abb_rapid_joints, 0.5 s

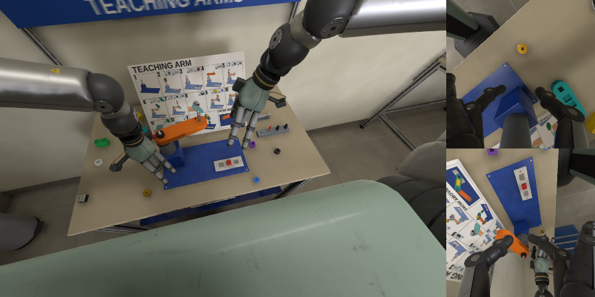R joints 130 52 -117 132 -53 20 7, 431 -120 1111, 9 40 -91, -98 21 0, 23, tips 0 -22 144, 23 101 131, 0 19 146, -23 102 129. L joints 117 32 -128 124 -65 10 44, 412 198 963, -7 11 -99, 67 74 3, 50, tips 0 34 145, 23 -102 129, 0 -33 146, -23 -101 131. Torso joints 777. Base. Camera 121 -15 1487, 49 -11 -86, -22 -98 0
T_ROB_R: MoveAbsJ [130.0,52.4,-117.0,131.9,-52.9,19.9,7.0], vmax, fine, tool0;
T_ROB_R: g_MoveTo 23.3;
T_ROB_R: Set_thumb [0.0,-21.6,144.4];
T_ROB_R: Set_index [23.0,100.9,130.7];
T_ROB_R: Set_middle [0.0,19.4,146.3];
T_ROB_R: Set_ring [-23.0,102.0,129.0];
T_ROB_L: MoveAbsJ [116.7,32.2,-127.9,124.2,-65.5,9.8,43.5], vmax, fine, tool0;
T_ROB_L: g_MoveTo 49.7;
T_ROB_L: Set_thumb [0.0,34.4,145.0];
T_ROB_L: Set_index [23.0,-102.2,128.9];
T_ROB_L: Set_middle [0.0,-33.0,146.5];
T_ROB_L: Set_ring [-23.0,-100.7,131.0];
Set_torso [776.6];
Set_base [0.0,0.0,0.0];

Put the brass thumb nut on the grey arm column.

T_ROB_R: MoveAbsJ [130.1,52.4,-117.0,131.8,-53.0,20.1,7.0], vmax, fine, tool0;
T_ROB_R: g_MoveTo 23.2;
T_ROB_R: Set_thumb [0.0,-21.4,144.4];
T_ROB_R: Set_index [23.0,103.2,128.5];
T_ROB_R: Set_middle [0.0,19.1,146.3];
T_ROB_R: Set_ring [-23.0,101.9,129.1];
T_ROB_L: MoveAbsJ [103.0,51.2,-125.0,132.4,-66.6,-10.1,45.6], vmax, fine, tool0;
T_ROB_L: g_MoveTo 50.4;
T_ROB_L: Set_thumb [0.0,34.9,145.1];
T_ROB_L: Set_index [23.0,-102.3,128.9];
T_ROB_L: Set_middle [0.0,-33.3,146.5];
T_ROB_L: Set_ring [-23.0,-103.7,128.0];
Set_torso [775.4];
Set_base [0.1,-0.1,0.0];
